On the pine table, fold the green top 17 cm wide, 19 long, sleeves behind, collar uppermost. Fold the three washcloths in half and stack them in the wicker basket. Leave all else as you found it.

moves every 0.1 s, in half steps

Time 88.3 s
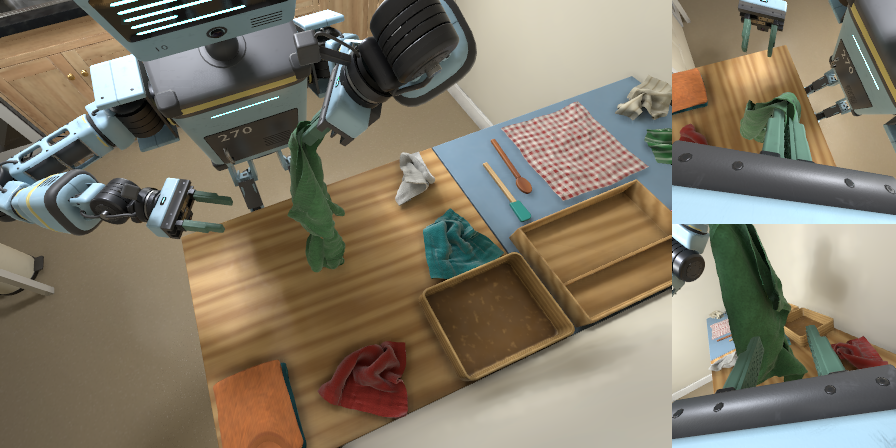C562 R439631325599509488488501401051e309634343 L482591336439579512518500598003e533600384

hold
L500500500
hold
hold
hold
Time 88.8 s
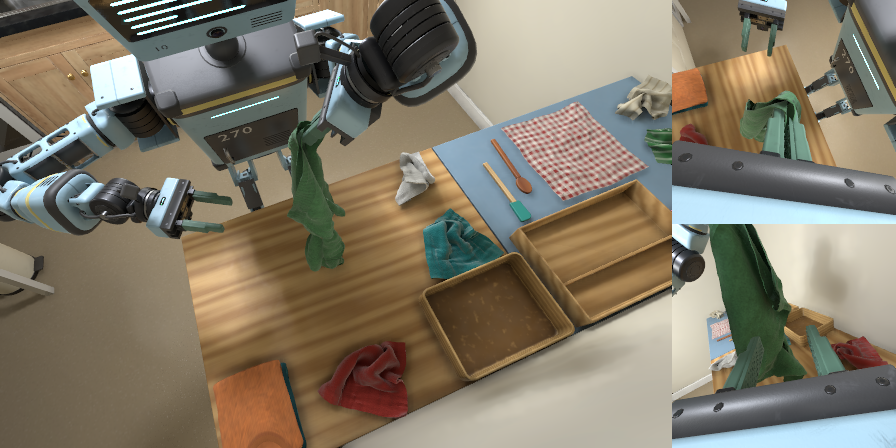C562 R439631325599509489488500401051e308634343 L482591336439579511518500598003e533600384

R502500501
hold
hold
hold
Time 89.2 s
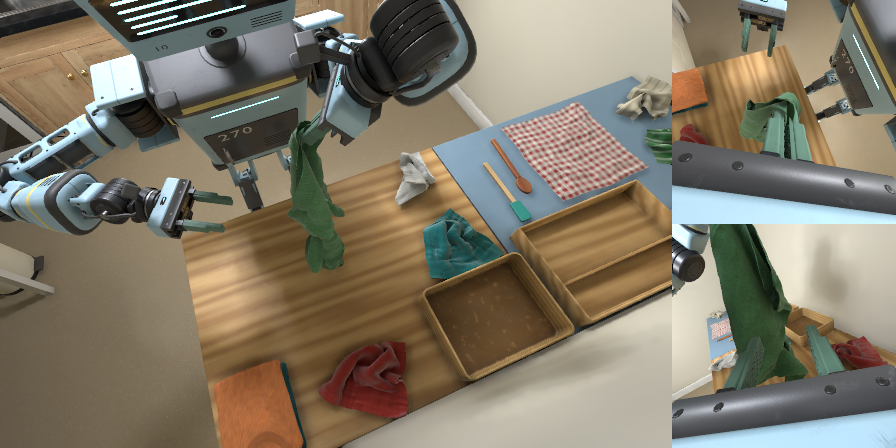C562 R439631325599509489489500401051e309634343 L482591336439579511518500598003e533600384

hold
hold
hold
hold
